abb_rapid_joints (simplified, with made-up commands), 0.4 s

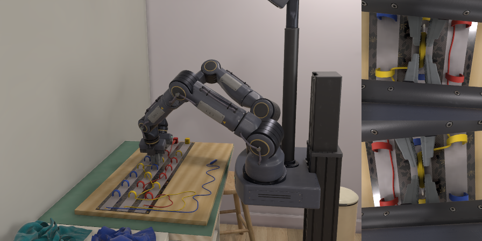R joints 18 53 28 86 -29 47 -69, 540 -119 844, 1 37 -93, 100 -2 0, 10. L joints -18 63 6 74 -5 43 -68, 541 -79 845, -1 -37 -93, -100 3 0, 10. Torso joints 507. Base. Camera 64 1595 1478, 20 -95 -25, -98 -20 -3
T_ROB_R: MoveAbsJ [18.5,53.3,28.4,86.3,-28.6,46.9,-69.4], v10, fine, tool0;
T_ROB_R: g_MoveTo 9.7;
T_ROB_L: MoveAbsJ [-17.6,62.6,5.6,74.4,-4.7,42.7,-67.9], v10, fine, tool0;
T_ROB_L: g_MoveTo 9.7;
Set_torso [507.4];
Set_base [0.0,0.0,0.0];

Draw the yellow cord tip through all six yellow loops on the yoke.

T_ROB_R: MoveAbsJ [18.6,53.2,28.4,86.3,-28.6,47.0,-69.5], v10, fine, tool0;
T_ROB_R: g_MoveTo 40.7;
T_ROB_L: MoveAbsJ [-17.6,62.7,5.6,74.4,-4.7,42.7,-68.0], v10, fine, tool0;
T_ROB_L: g_MoveTo 0.7;
